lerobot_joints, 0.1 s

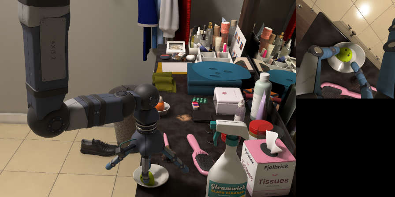R joints 7 -14 106 2 -92 -52, 219 -28 46, 1 0 -100, 73 68 0, 44, tips 0 -30 147, 114 0 130, 0 30 146, -114 0 129. Torso joints 673. Base. Camera -356 -655 720, 61 66 -45, 73 -68 0
{"j1.pos": 6.7, "j2.pos": -13.8, "j3.pos": 105.7, "j4.pos": 2.2, "j5.pos": -91.6, "j6.pos": -51.9, "grip.pos": 29, "thumb_x.pos": 0.0, "thumb_y.pos": -30.1, "thumb_z.pos": 146.6, "index_x.pos": 114.1, "index_y.pos": 0.0, "index_z.pos": 129.7, "middle_x.pos": -0.1, "middle_y.pos": 30.1, "middle_z.pos": 146.5, "ring_x.pos": -114.4, "ring_y.pos": -0.1, "ring_z.pos": 129.1, "t1.pos": 673.5, "forward.pos": 0.0, "left.pos": 0.0, "turn_left.pos": 0.0}

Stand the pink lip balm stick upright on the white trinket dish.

{"j1.pos": 6.9, "j2.pos": -14.0, "j3.pos": 107.4, "j4.pos": 1.6, "j5.pos": -93.1, "j6.pos": -51.5, "grip.pos": 30, "thumb_x.pos": 0.0, "thumb_y.pos": -31.1, "thumb_z.pos": 147.1, "index_x.pos": 115.0, "index_y.pos": 0.0, "index_z.pos": 129.1, "middle_x.pos": -0.1, "middle_y.pos": 30.2, "middle_z.pos": 146.7, "ring_x.pos": -114.8, "ring_y.pos": -0.1, "ring_z.pos": 128.8, "t1.pos": 673.5, "forward.pos": 0.1, "left.pos": 0.0, "turn_left.pos": 0.0}
